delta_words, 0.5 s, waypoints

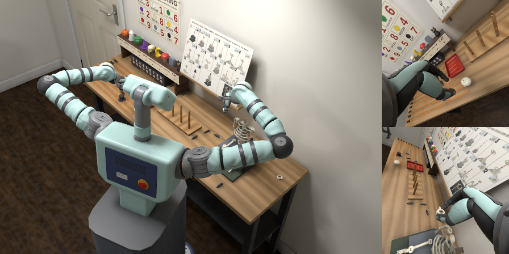R 169 1108 1314, -21 98 0, 1 1 100, 5, tips 13 26 104, 13 50 105, 6 38 54. L -333 1216 1575, 0 100 0, -58 0 -82, 12, tips 12 -22 105, 13 -57 105, 6 -36 63. Base. Camera 1409, 1 68 73, 100 -1 0

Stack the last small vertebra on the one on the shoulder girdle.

R left 2 away 1 tipaway 0 close 5t500507498i501494498m500499501 L left 1 down 1 away 1 tipaway 0 close 1t500500500i500501501m500500500 B469447456
